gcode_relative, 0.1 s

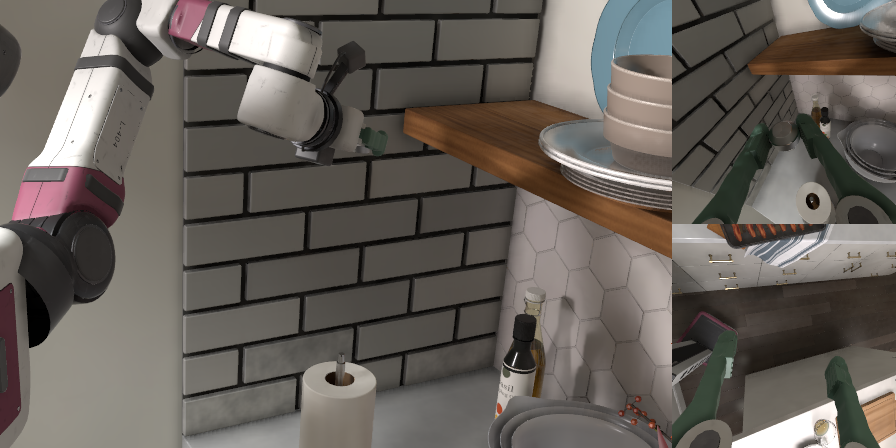R 290 -290 518, 43 -3 -90, 34 -92 19, 100. L 316 507 571, 21 91 -36, 97 -23 -1, 30. Camera 591 -570 863, -25 91 -34, 96 29 6

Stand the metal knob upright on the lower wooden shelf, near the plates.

T2 G91 G1 X9.4 Y16.8 Z0.9 A-1.6 B1.6 C-0.3 S20.2
